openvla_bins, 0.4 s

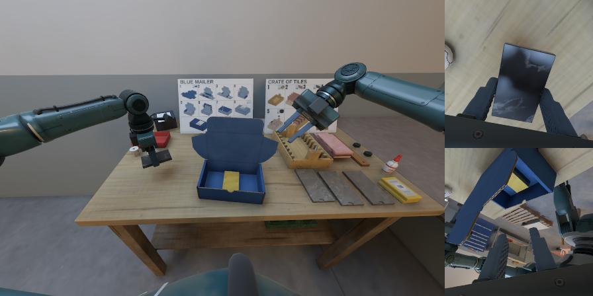R 188 -40 432, -71 68 19, 64 73 -24, 30. L -251 36 547, 0 80 60, 48 53 -70, 57. Base. Head 6 37. Camera 456, 0 -80 -60

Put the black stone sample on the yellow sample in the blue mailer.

122 117 132 98 160 162 69 192 144 106 127 83 94 111 128 128 128 128 128
